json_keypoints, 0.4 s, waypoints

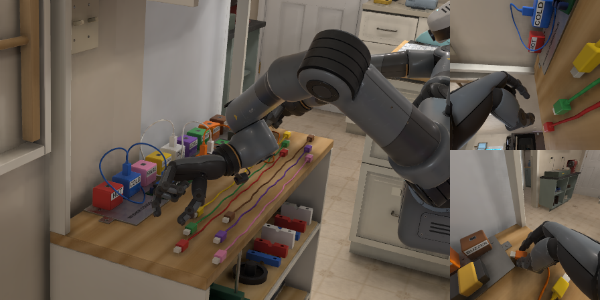R 540 -435 16, 54 33 -78, 46 -88 -6, 3, tips 17 33 125, 25 61 126, 6 44 75, -13 40 66. L 542 279 57, 7 76 -64, -96 -11 -24, 18, tips 16 -22 123, 26 -70 124, 6 -44 75, -13 -40 66. Base. Camera 162 1356 607, 24 -91 -34, -95 -28 8
{"right": {"points": [476.1, -474.9, 109.1, 534.9, -425.3, 16.4, 545.6, -445.6, 15.1], "thumb": [17.2, 33.0, 124.7], "index": [24.8, 61.4, 125.6], "middle": [5.6, 43.6, 75.2], "ring": [-13.1, 39.9, 66.3]}, "left": {"points": [534.0, 187.2, 134.1, 523.9, 276.7, 52.5, 560.9, 281.0, 61.7], "thumb": [16.4, -22.3, 123.3], "index": [25.7, -70.4, 124.5], "middle": [5.6, -43.9, 74.6], "ring": [-13.1, -40.1, 66.2]}, "base": [0.0, 0.0, 0.000]}

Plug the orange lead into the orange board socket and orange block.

{"right": {"points": [476.2, -475.3, 108.3, 535.8, -427.1, 15.4, 545.1, -444.8, 14.3], "thumb": [18.0, 37.6, 122.7], "index": [24.8, 57.1, 123.9], "middle": [5.6, 43.7, 70.5], "ring": [-13.2, 40.4, 62.1]}, "left": {"points": [534.2, 187.0, 133.9, 524.1, 276.5, 52.3, 561.2, 280.8, 61.6], "thumb": [16.4, -22.1, 123.4], "index": [25.2, -70.0, 124.3], "middle": [5.6, -43.9, 74.7], "ring": [-13.3, -40.5, 65.8]}}
